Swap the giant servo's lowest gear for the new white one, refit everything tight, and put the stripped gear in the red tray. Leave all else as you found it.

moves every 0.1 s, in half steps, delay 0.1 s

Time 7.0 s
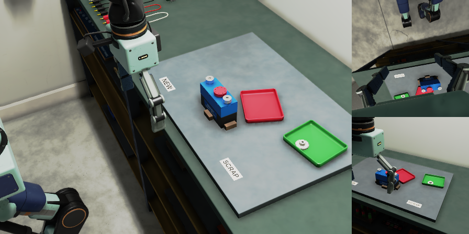C542 R470644419500600500454500589138e391536416

hold
B505500500
B518500500
B533500500
B541500500
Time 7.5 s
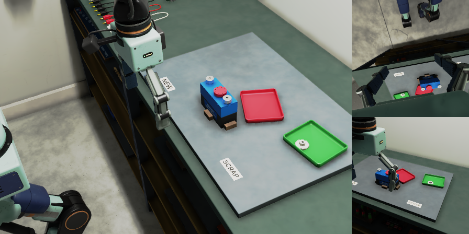C542 R474644421500600500454500589138e394536418

B539500500
B527500500
hold
hold
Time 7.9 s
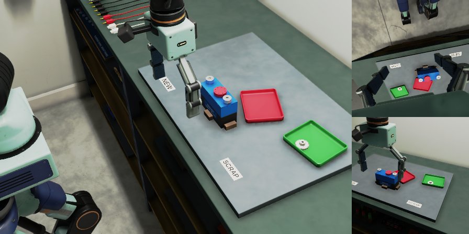C542 R487645428499600500454500589138e408536425

hold
hold
hold
hold
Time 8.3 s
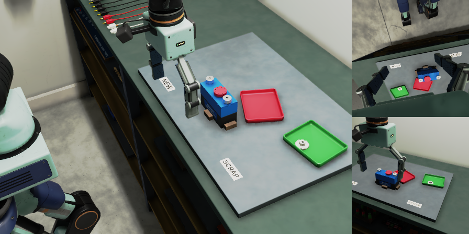C542 R486644428500600500454500589138e407536425

R508500506500530500460
R517502511500562500460
R520502514500574500460
R520500514500576500460
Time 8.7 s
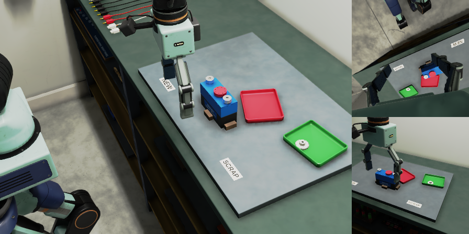C542 R488645429500600500482500598119e409536425

R521500516500578500460
R523502514501576499460
R520502514501574499460
R517502511500564500463
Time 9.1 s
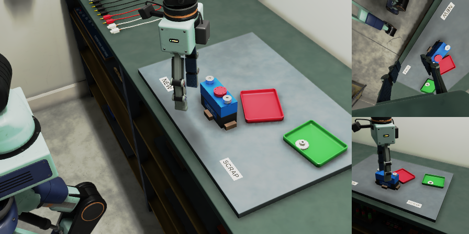C542 R493645433500600500538500592061e413537427

R510500507500540500500
R503500503
hold
hold
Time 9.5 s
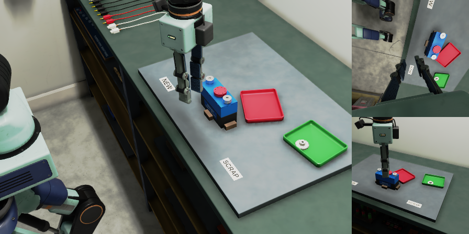C542 R495645434500600500560500580032e416538428

R516504510500524500500
R531506520500550500500
R544510527500566500500
R548512531500576500500
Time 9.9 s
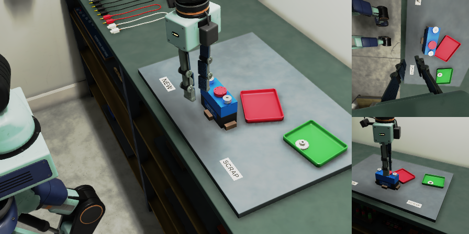C542 R499646437500600500577500563032e419539429

R552514532500580500500
R552516532500580500500
R547520530501582499500
R538524524500580497500
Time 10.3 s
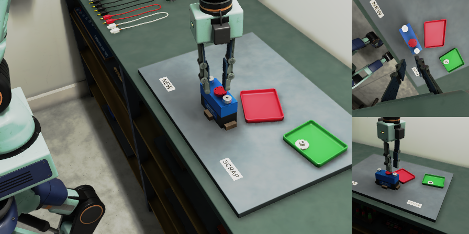C542 R510649443499600500600501509032e430543435

R524528515500572497500
R511526508501560499500
R503516503501536499500
hold
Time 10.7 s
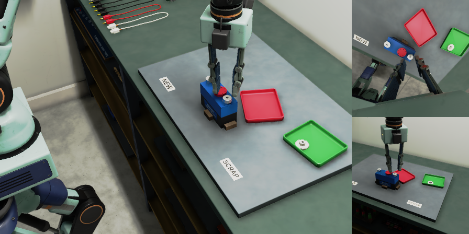C542 R515655446500600500592500460032e435547440

R499500501500502500500
R500500500
hold
R500502500
R500516500
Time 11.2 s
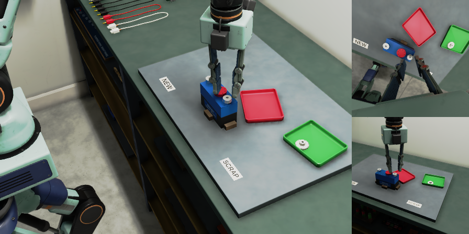C542 R515655446500600500591500458032e436547440

R500530500
R501532499
R500524497500500500481
R499514499
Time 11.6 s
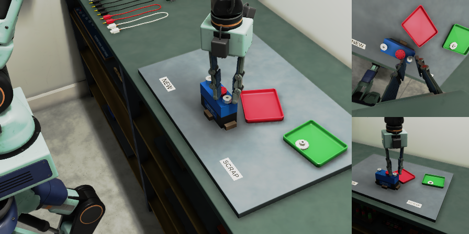C542 R515660446500600500591500458032e438549441

hold
hold
hold
hold
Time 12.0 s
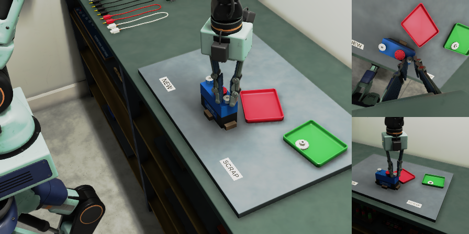C542 R515662446500600500591500458020e438549441

R500500500500492500490
R503500500500454500500
R506500500499414499500
R506500500500396500500
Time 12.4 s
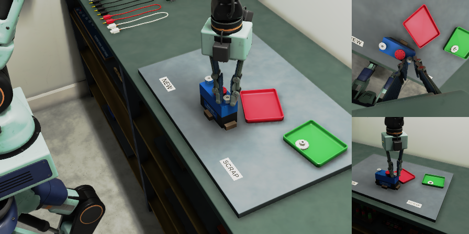C542 R515661446500600500596500471020e438549440

R506500500500394500500
R507500501500394500500
R506500503500392500500
R504500504500394500500
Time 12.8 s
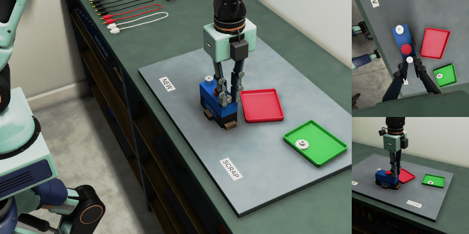C542 R517662446500600500587500549020e440549436

R504500504500398500500
R503500503500426500500e504500479
R501500501500462500510
R500500500500484500507
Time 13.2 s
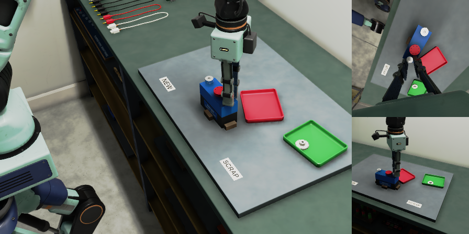C542 R517661447500600500535500594020e442550432

hold
hold
R500500500500508500500
R499500499500548500500
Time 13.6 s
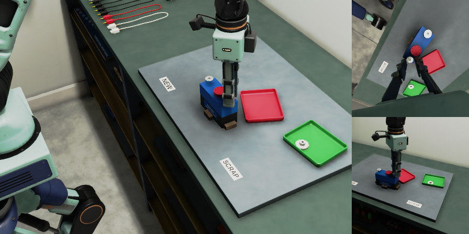C542 R517662447500600500529500596027e442550431

R497500497500590500500
R496500496500608500500
R496500496500614500500
R496500496500612500500
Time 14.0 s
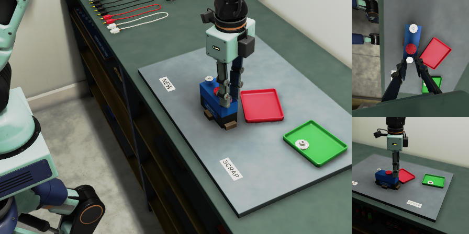C542 R517662446500600500575500566027e441549435

R494500497500614500500
R493500499500612500500
R493500501500606500489
R496500501500566500500
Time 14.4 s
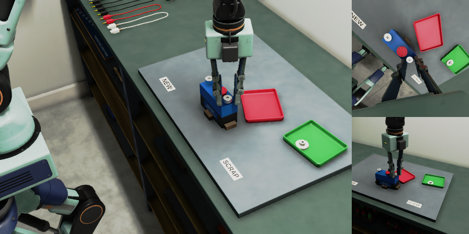C542 R516661446500600500599500487027e439549440

R499500501500524500500
hold
hold
R499500499500500500494
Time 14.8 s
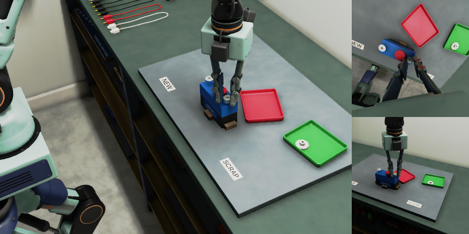C542 R515661446500600500591500458020e438549442

R499500499500492500500
R501500499499454499500
R504500499499414499500
R507500499500398500500
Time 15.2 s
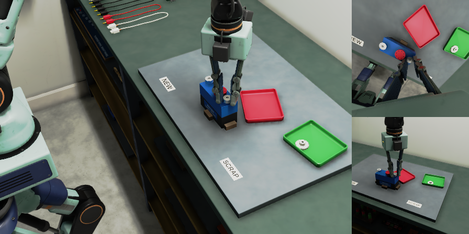C542 R515661446500600500596500472020e438549441

R508500500500396500500
R507500501500394500500e510502473
R506500503500392500500
R506500503500392500500
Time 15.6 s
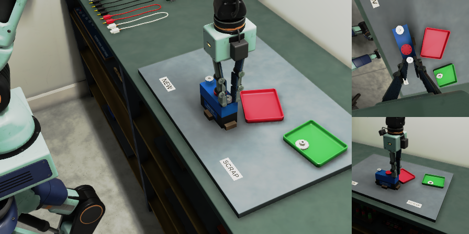C542 R516661446500600500587500549020e440549436

R504500504500396500500
R503500503500426500500
R503500503501460499510
R503500500501484499506
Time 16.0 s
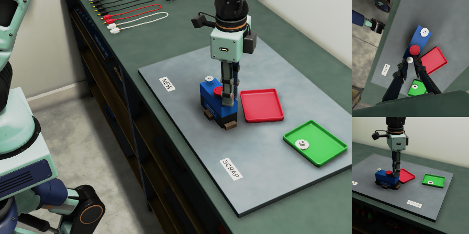C542 R517661447500600500535500594020e442550432

hold
R499500501
R499500501500508500500
R499500499500548500500
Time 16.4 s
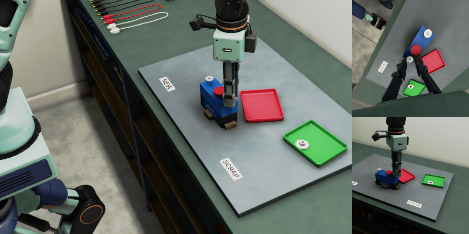C542 R518661447500600500528500596026e442550431

R496500496499590501500
R494500494499610501500
R496500496500612500500
R494500497501612499500
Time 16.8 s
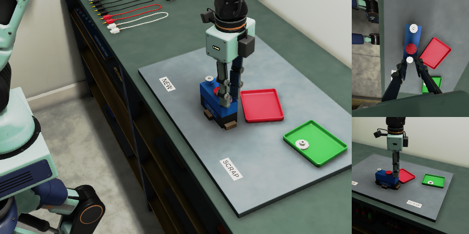C542 R517661446500600500575500566026e441549435

R493500499500616500500
R494500500500616500500
R494502500500606500490e493500516
R496500501500564500500
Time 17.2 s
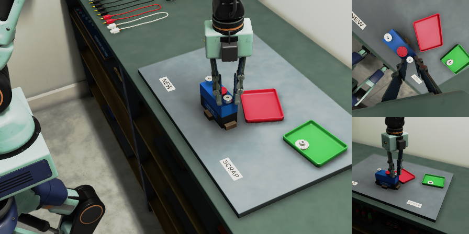C542 R516661446500600500599500486026e439549440

R499500501500522500500
R500500500500504500500
hold
R500500500500500500494
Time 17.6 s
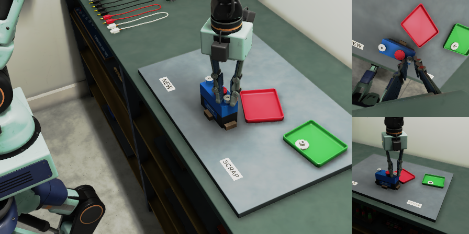C542 R515661446500600500591500458020e438549441

R500500500500492500500
R503500500500454500500
R504498499500414500500
R506498500500396500500
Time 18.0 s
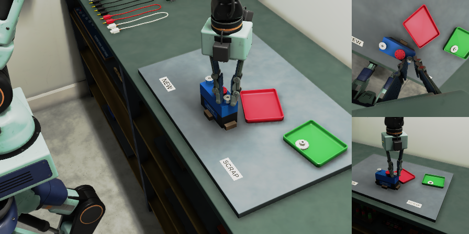C542 R515661446500600500596500472020e439549440

R506498500500394500500
R507498501500392500500
R506498503500394500500
R504498504500392500500
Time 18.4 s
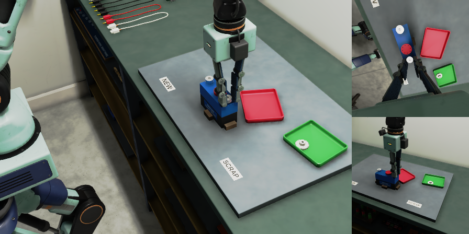C542 R517661446500600500587500549020e440549436

R504500504500398500500
R503500503500426500500
R501500501500460500510
R500498500500484500506
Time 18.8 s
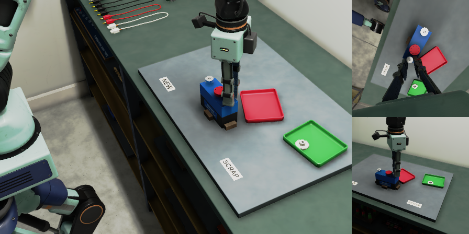C542 R517661447500600500535500594020e442550432

hold
hold
hold
hold
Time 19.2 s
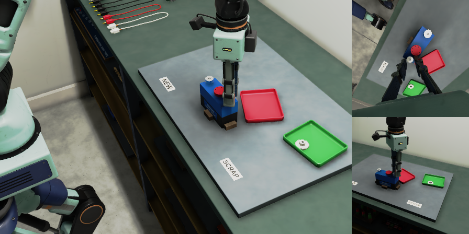C542 R517661447500600500528500596026e442550431

R499500499500548500500
R497500497500596500500
R496500496500610500500
R496502496500614500500
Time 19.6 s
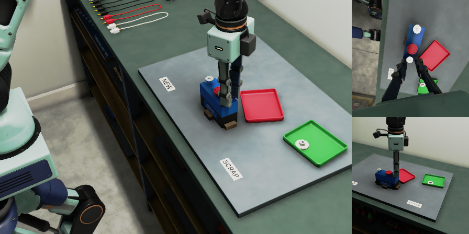C542 R517661447500600500567500574026e441550434

R494502497500614500500e492498517
R493500499500612500500
R493498499500614500500
R494500503500604500490
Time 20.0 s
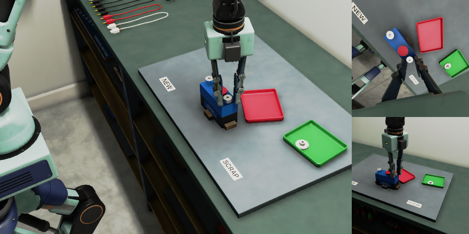C542 R516661446500600500600500497026e439549438

R496500501500568500500
hold
hold
R500500500500492500500
